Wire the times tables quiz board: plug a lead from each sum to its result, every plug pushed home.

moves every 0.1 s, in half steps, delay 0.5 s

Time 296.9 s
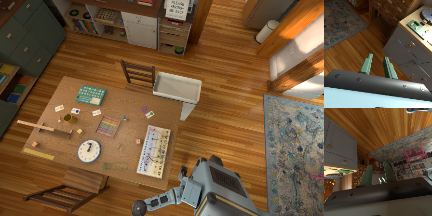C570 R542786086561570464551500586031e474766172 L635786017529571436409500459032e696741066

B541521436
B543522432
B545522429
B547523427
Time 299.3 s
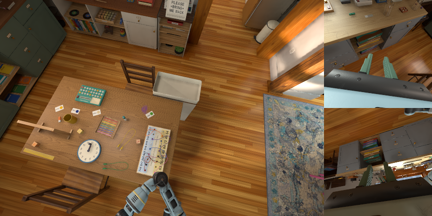C570 R439786130478571433595500469031e508766216 L393786024444571458440500580032e453741000

B551525419
B550525421
B549524423
B548524425
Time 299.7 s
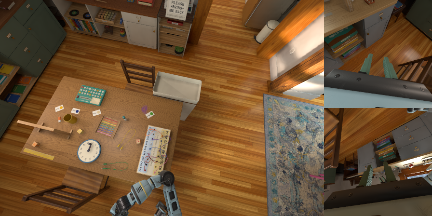C570 R430786152462571440584500446031e519766217 L358786061435571474462500593032e405741000

B546523428
B545522430
B543522433
B541521436
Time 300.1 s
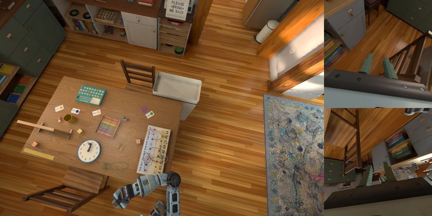C570 R428786174448571451568500427031e530766215 L336786103430571490486500599032e366741032

B539520439
B537519442
B534518445
B532517449
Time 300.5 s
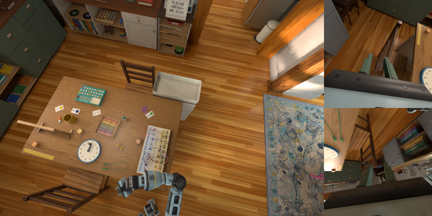C570 R430786194439571464551500414031e539766212 L325786145430571506508500600032e339741069

B530516453
B528515456
B525513460
B522512464
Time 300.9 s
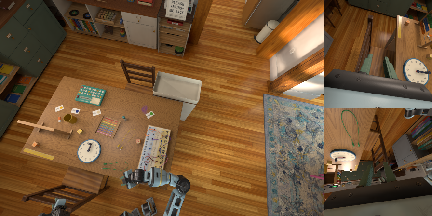C570 R435786208434571474536500407031e546766207 L323786177432571517524500597032e323741104

B520511468
B518510472
B515508476
B512507480
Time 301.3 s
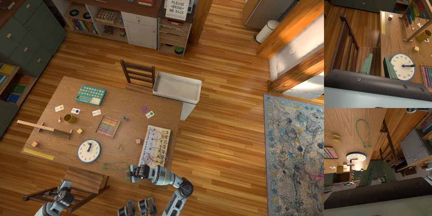C570 R442786221431571486520500402031e551766203 L327786209435571528540500592032e315741132

B510505484
B507504489
B504503493
hold
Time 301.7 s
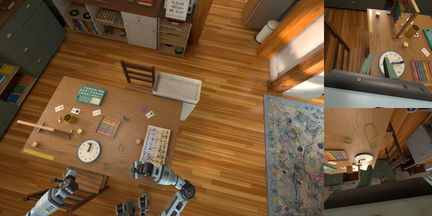C570 R447786229429571493510500401031e554766200 L331786228439571534549500587032e312741153

hold
hold
hold
hold
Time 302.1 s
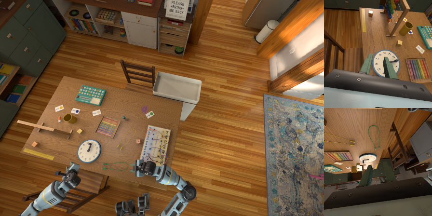C570 R450786232429571496505500400031e555766198 L334786237440571537553500585032e311741163

hold
hold
R473508499 L502512506
R442516496 L504528515
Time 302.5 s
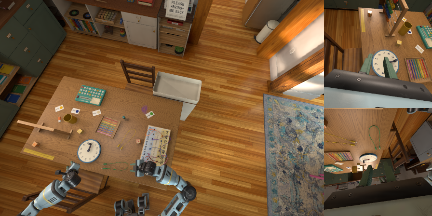C570 R451786232429570496505500400031e555766198 L335786238440571538553500584032e311741164

R411528493500496500500 L505540522500494500500
R393536493500494500500 L505544522500486500500
R381542492500492500500 L506548523500478500500
R380546490500492500500 L506550523500472500500
R383552490500492500500e400510546 L508558525500466500500e546524553
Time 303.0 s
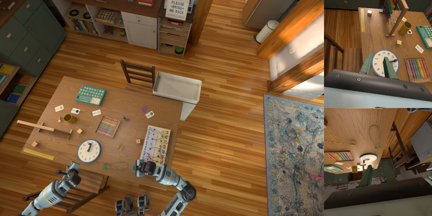C570 R450786232429570497505500400031e554766199 L335786238441571538553500584032e311742164

R384556492500492500500 L509564526500462500500e554528556
R390564492500494500500 L509566529500462500500e556538555
R396574493501494502500 L510564528500464500500e554544549
R404584494503492500500 L509556524500468500500e551544543
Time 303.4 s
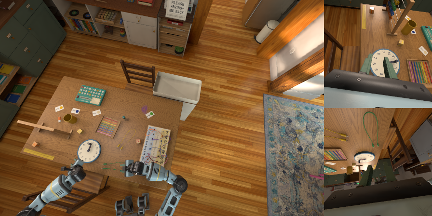C570 R427794230429571493509500400031e538767210 L336796243437571532545500589032e316746172

R414592493502492499500 L508548522500472500500e546538534
R431602495500494500500 L507546521500480500500
R451602497501494502500 L508542522501490502500
R473590499 L507538521501496502500
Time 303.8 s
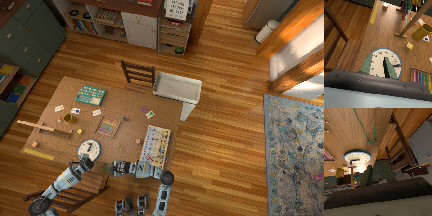C570 R402806228430571489515499401031e516771218 L337809249431571514520500598032e327752184

R488568502 L506530516
R496538501 L503518510
hold
hold
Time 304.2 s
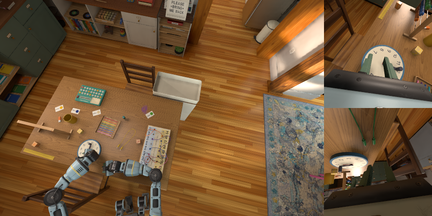C570 R384825226431571485521500402031e498781220 L339821253429571499499501600032e337761192

hold
hold
hold
R490522498499502498500
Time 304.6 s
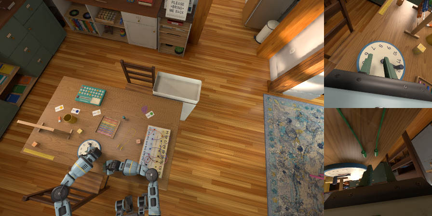C570 R380839225431571484522500403031e493790218 L340827257429570497496500600032e342766195

R481544495499504498500
R482552494
R490544498500502500500
R497534500
R500524500
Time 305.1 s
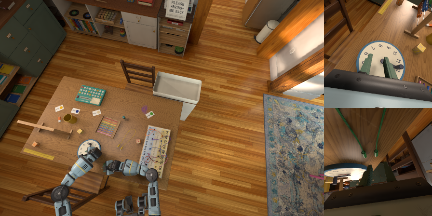C570 R380840225431571484522500403031e493790218 L340827257429570498497500600032e342766195

hold
R500506500
hold
hold
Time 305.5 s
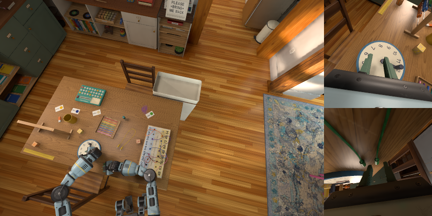C570 R377849225431571485520499402031e489795216 L340827257429570498497500600032e342766195

R500506500500500500468
L500500500
hold
hold
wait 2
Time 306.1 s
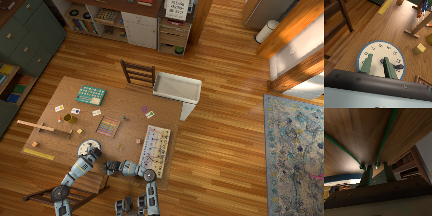C570 R377852224431571486520500402031e489797216 L340827257429570498497500600032e342766195

R508494504
R522474508500496497500
R543456511500486500500
R566454513500468500500
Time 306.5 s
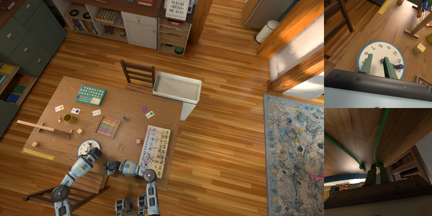C570 R377852224430570485520500402011e489797216 L340827257429570498497500600032e342766195

R588460515500452500500 L506500498
R607464520497440500500 L514502491
R621468524497434500500 L535504476500502500500
R627472525498432501500 L562504459500506500500e503488500
R621478524500436500500 L588508446500512500500e506490501
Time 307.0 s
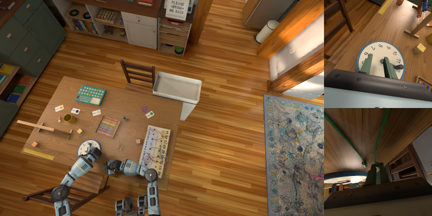C570 R380848225431571484522500403011e493794217 L340827257429570498497500600032e342766195

R606482521500444500500 L601514437500518500500e514492504
R589486520500460500500 L603524436499520498500e532486510
R575490521500480500500 L597532438499518498500e543492514
R555494517 L580542449500514500500e543508514
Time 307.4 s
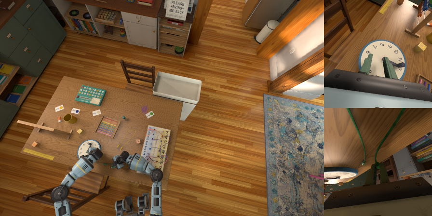C570 R400840230442571461555499417010e501793217 L342827256429570498497500600032e341766194

R528498508499498498500 L553550467
R507498502 L526540484
hold
L502504499
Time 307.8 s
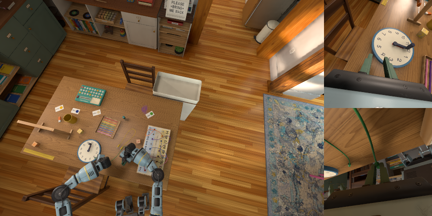C570 R426835236464571439586500450011e503790218 L364831242430571507510500600032e345763196

hold
hold
L504508505499492498500
L508518509499484498500
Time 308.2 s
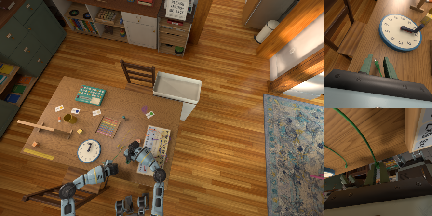C570 R433835238467571438588500452011e506789218 L376839235430570512516500599032e352767198

L510526512500482500500
L510530510500484500500
L507532505500490500500
L503534503
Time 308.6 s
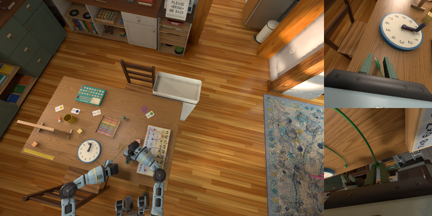C570 R433835238467571438588499452011e506789218 L377840234430571511516500599032e352767198

L498530501
L498522501
L500512500
hold
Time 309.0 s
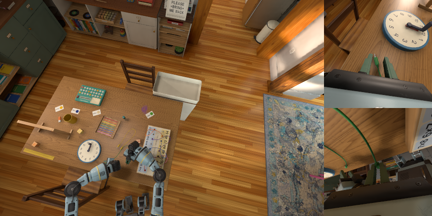C570 R433835238467571438588499452011e506789218 L378845236430571502504500600032e357773199

hold
L500504500
L500508500
hold
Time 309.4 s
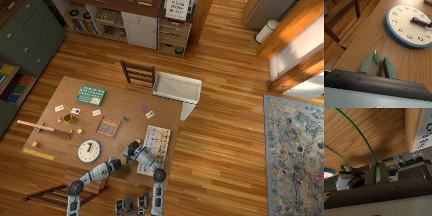C570 R433835238467571438588499452011e506789218 L379851237430571501502500600032e359777200

hold
L500504500
L500502500499500498468
hold
hold
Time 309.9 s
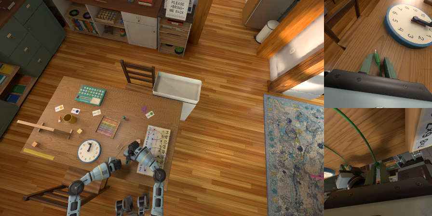C570 R433835238467571438588499452011e506789218 L379852237429571502502500600032e359778200

L498500501
hold
hold
R500496500 L500496500
R504478499 L502474499e494474499
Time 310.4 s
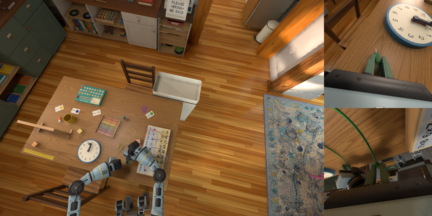C570 R433835238467571438588499452011e506789218 L379852237429571501502501600012e359778200

R509456498503498500500 L504444499500500497500
R516436497507492496500 L511414501501500489500
R520422496513484494500 L517394502499498480500e474416490
R524418498521476491500e504466502 L523384502498498473500e474398485
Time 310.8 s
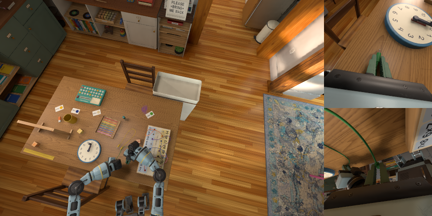C570 R433835238467571438588499452011e506789218 L379852237430571501502501600012e359778200

R529418497527470488500e504434505 L528382500499498467500e471400477
R534416498531464487500e511402501 L531384500499498464500e468420474
R540404498536462491500e518390493 L533382502499498464500e470438473
R546406496538460492500e527392483 L538384502499498464500e479452478
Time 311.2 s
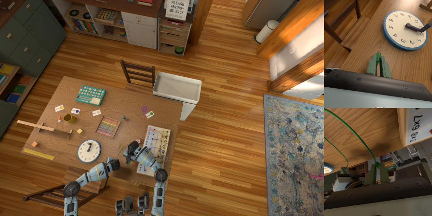C570 R436824238470574439590500456011e508784219 L380838237434575502502500600012e356770199

R551408496537460495500e537390472 L549386503499498464500e490460482
R557412497537460498500e550412466 L566394505499498464500e510468490
R566418495538462502500e563440463 L580406506499498464500e527474498
R575430493538462505500e581462459 L597422508499498464500e544480503
